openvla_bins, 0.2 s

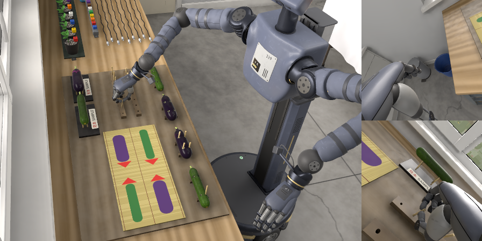R -272 -83 1845, -20 75 63, -86 18 -48, 0, tips 18 36 105, 19 54 107, 6 43 73, -10 40 65, -22 39 59. L 279 296 1268, -6 72 69, 76 -41 50, 96, tips 15 12 123, 21 -106 124, 4 -106 125, -13 -107 122, -28 -104 102. Base. Camera 2042, 6 -72 -69

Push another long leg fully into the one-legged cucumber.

128 128 128 128 128 128 0 128 129 129 128 127 127 128 128 126 128 128 127 128 128 127 128 128 128 128 128 128 255 128 128 128 128 128 128 128 128 128 128 128 128 128 128 128 128 128 128
